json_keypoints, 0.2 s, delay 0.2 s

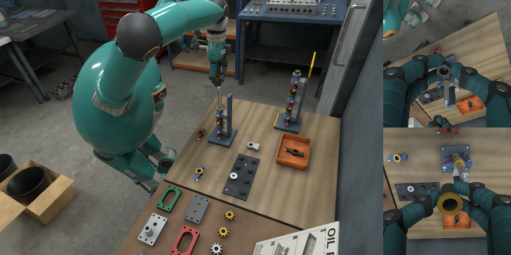R 406 -100 315, 0 0 -100, 34 94 0, 13, tips 0 -15 145, 12 15 146, -12 15 146. L 294 58 371, -2 0 -100, 76 65 -1, 7, tips 0 12 145, 12 -12 146, -12 -14 147. Base. Camera 431 -844 780, -14 72 -68, 99 9 -10
{"right": {"points": [406.0, -99.9, 434.9, 400.1, -115.6, 315.0, 411.1, -84.8, 314.9], "thumb": [0.0, -14.7, 144.6], "index": [11.5, 14.9, 146.0], "middle": [-11.5, 15.2, 146.4]}, "left": {"points": [296.6, 57.4, 490.6, 304.8, 66.7, 370.5, 284.1, 49.0, 370.8], "thumb": [0.0, 11.7, 144.8], "index": [11.5, -11.6, 145.7], "middle": [-11.5, -13.7, 147.2]}, "base": [0.0, 0.0, 0.000]}

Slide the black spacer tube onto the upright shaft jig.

{"right": {"points": [409.1, -73.7, 435.2, 405.9, -82.6, 315.2, 412.6, -63.8, 315.3], "thumb": [0.0, -0.1, 138.6], "index": [11.5, 3.9, 141.9], "middle": [-11.5, 3.4, 142.2]}, "left": {"points": [297.0, 57.0, 490.8, 302.5, 63.8, 370.7, 287.2, 50.8, 370.9], "thumb": [0.0, 6.4, 142.5], "index": [11.5, -7.5, 144.1], "middle": [-11.5, -9.2, 145.8]}}
